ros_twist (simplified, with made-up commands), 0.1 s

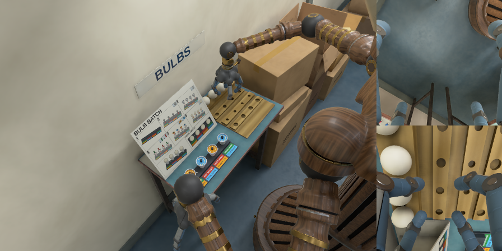R 715 -166 110, 0 1 -100, -74 67 0, 74, tips 0 -46 179, 47 0 179, 0 47 179, -47 0 179. L 318 538 260, 0 0 -100, 0 -100 0, 195, tips 0 110 179, 110 0 179, 0 -110 179, -110 0 179. Base. Camera 52 723 1219, 48 -40 -78, -74 -66 -11

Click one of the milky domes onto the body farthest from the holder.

right_twist: {linear: {x: 0.150, y: -0.189, z: -0.005}, angular: {x: 0.00, y: 0.00, z: 0.00}}
right_gripper: {position: 0.073}
right_thumb: {thumb_x: 0.000, thumb_y: 0.000, thumb_z: 0.000}
right_index: {index_x: 0.000, index_y: 0.000, index_z: 0.000}
right_middle: {middle_x: 0.000, middle_y: 0.000, middle_z: 0.000}
right_ring: {ring_x: 0.000, ring_y: 0.000, ring_z: 0.000}
left_twist: {linear: {x: 0.000, y: 0.000, z: 0.000}, angular: {x: 0.00, y: 0.00, z: 0.00}}
left_gripper: {position: 0.195}
left_thumb: {thumb_x: 0.000, thumb_y: 0.000, thumb_z: 0.000}
left_index: {index_x: 0.000, index_y: 0.000, index_z: 0.000}
left_middle: {middle_x: 0.000, middle_y: 0.000, middle_z: 0.000}
left_ring: {ring_x: 0.000, ring_y: 0.000, ring_z: 0.000}
cmd_vel: {linear: {x: 0.000, y: 0.000}, angular: {z: 0.00}}
